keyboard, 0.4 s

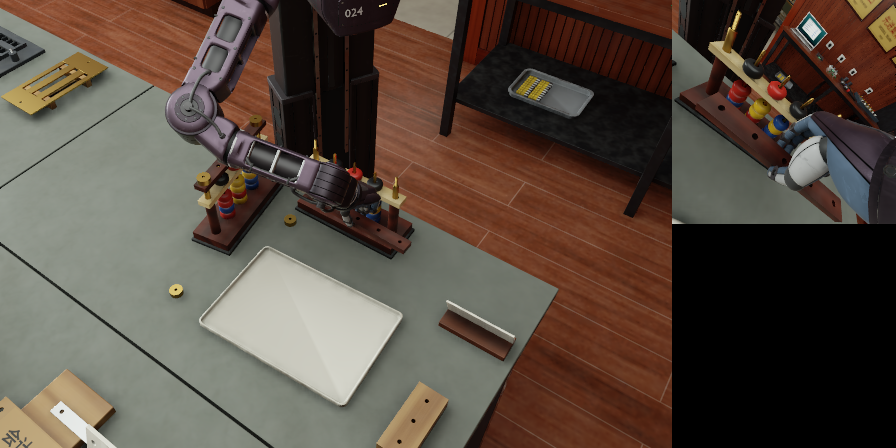R 29 934 841, 0 100 -1, 60 1 80, 22, tips 13 22 104, 19 57 105, 5 57 105, -8 35 48, -18 34 43. Base. Camera 1061, -1 75 66, 100 1 0

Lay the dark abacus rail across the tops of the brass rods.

> a1 r71 w47 q1 x15
